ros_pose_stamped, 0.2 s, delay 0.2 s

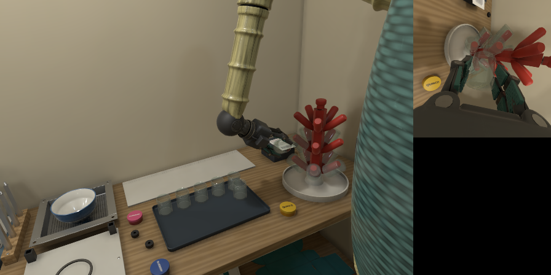R 554 -304 226, -26 -77 -58, -46 -42 78, 50. Camera 72 430 673, 70 -58 -42, -67 -74 -9
pose: {position: {x: 0.5545, y: -0.3042, z: 0.2264}, orientation: {x: 0.844, y: -0.276, z: -0.006, w: 0.460}}
gripper: {position: 0.0504}

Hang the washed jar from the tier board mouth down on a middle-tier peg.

pose: {position: {x: 0.4962, y: -0.3175, z: 0.2494}, orientation: {x: 0.873, y: -0.145, z: -0.088, w: 0.456}}
gripper: {position: 0.0410}
